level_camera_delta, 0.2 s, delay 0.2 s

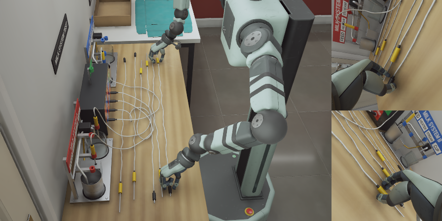R -35 1027 1482, 0 100 2, -99 0 -13, 22, tips 13 22 105, 20 57 105, 5 56 105, -8 34 55. L 22 1027 708, 1 94 -33, 100 2 7, 10, tips 12 -23 104, 12 -56 105, 6 -37 62, -8 -34 55. Base. Camera 1039, 1 68 73, 100 -1 0

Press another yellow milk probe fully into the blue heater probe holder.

R501501500500500499488t500507500i500493500m500494500r500500500 L499501499500500500494t501497500i501506500m500500500r500500500 B500500500
